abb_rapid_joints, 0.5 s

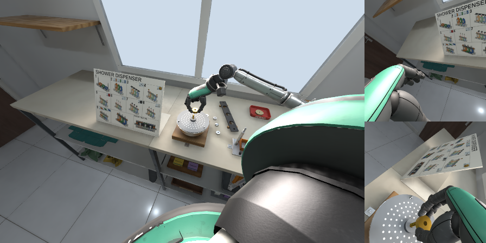R joints 0 71 3 111 90 -65 -29, 426 -337 165, 0 -1 -100, 70 71 -1, 20, tips 14 28 124, 23 61 125, 5 65 125, -10 43 56, -22 42 51. L joints 90 66 -53 132 79 -100 60, 380 196 391, 0 0 -100, -100 0 0, 96, tips 15 12 123, 21 -106 124, 4 -106 125, -13 -107 122, -28 -104 102. Torso joints 356. Base. Head -32 45. Camera 82 -43 554, 58 -37 -73, -53 -85 2
T_ROB_R: MoveAbsJ [-0.1,71.3,3.2,110.7,89.8,-64.9,-29.4], vmax, fine, tool0;
T_ROB_R: g_MoveTo 20.1;
T_ROB_R: Set_thumb [14.4,28.0,124.0];
T_ROB_R: Set_index [23.2,60.6,124.8];
T_ROB_R: Set_middle [5.5,65.4,125.0];
T_ROB_R: Set_ring [-9.9,42.8,55.8];
T_ROB_R: Set_little [-21.8,41.8,50.9];
T_ROB_L: MoveAbsJ [89.6,66.0,-52.7,132.4,79.2,-100.4,60.4], vmax, fine, tool0;
T_ROB_L: g_MoveTo 96.0;
T_ROB_L: Set_thumb [15.1,12.0,123.1];
T_ROB_L: Set_index [21.1,-105.7,124.2];
T_ROB_L: Set_middle [4.0,-106.2,125.3];
T_ROB_L: Set_ring [-12.5,-106.9,121.6];
T_ROB_L: Set_little [-28.1,-104.4,102.2];
Set_torso [355.7];
Set_base [0.0,0.0,0.0];
Set_head [-31.9,45.0];

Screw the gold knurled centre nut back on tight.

T_ROB_R: MoveAbsJ [17.7,65.0,-10.1,99.7,96.8,-78.9,-54.9], vmax, fine, tool0;
T_ROB_R: g_MoveTo 5.2;
T_ROB_R: Set_thumb [14.7,46.3,118.7];
T_ROB_R: Set_index [22.7,54.7,122.5];
T_ROB_R: Set_middle [5.5,54.8,120.8];
T_ROB_R: Set_ring [-10.2,42.4,56.1];
T_ROB_R: Set_little [-21.4,41.7,51.0];
